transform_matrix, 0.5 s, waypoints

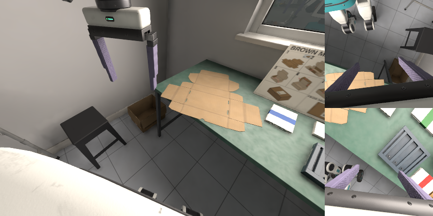R 371 -445 894, 0 0 -100, 0 -100 0, 128. L 389 206 1011, 0 0 -100, 0 100 0, 128. Base. Head 19 47. Camera 144 26 1201, 64 22 -74, 32 -95 0
right matrix: 1.000 0.000 -0.001 0.371 0.000 -1.000 -0.001 -0.445 -0.001 0.001 -1.000 0.894; gripper: 0.128
left matrix: -1.000 -0.002 0.002 0.389 -0.002 1.000 -0.002 0.206 -0.002 -0.002 -1.000 1.011; gripper: 0.128
base: 0.000 0.000 0.000
head: 0.330 0.826

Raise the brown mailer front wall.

right matrix: 1.000 0.000 0.001 0.371 0.000 -1.000 0.001 -0.445 0.001 -0.001 -1.000 0.894
left matrix: -1.000 -0.001 0.001 0.389 -0.001 1.000 0.000 0.206 -0.001 0.000 -1.000 1.011
base: 0.081 -0.005 -0.108
